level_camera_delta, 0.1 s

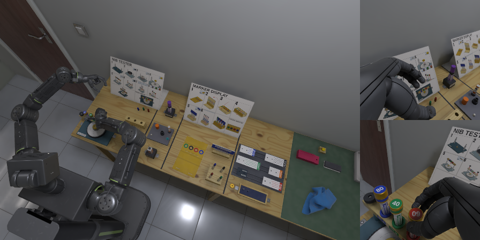R -547 1207 624, -55 83 6, 10 0 99, 18, tips 13 20 105, 20 51 105, 5 51 106, -8 35 49, -18 34 44. L -457 1002 705, 53 76 -37, -58 0 -81, 41, tips 13 -13 105, 20 -66 106, 5 -66 105, -9 -34 55, -18 -32 50. Base. Camera 1382, 0 90 44, 100 0 0

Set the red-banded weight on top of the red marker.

R500501500500499500498t500499500i500501500m499500500r500499500l500500501 L500500500t500501500i500500500m500500500r500500500l500500500
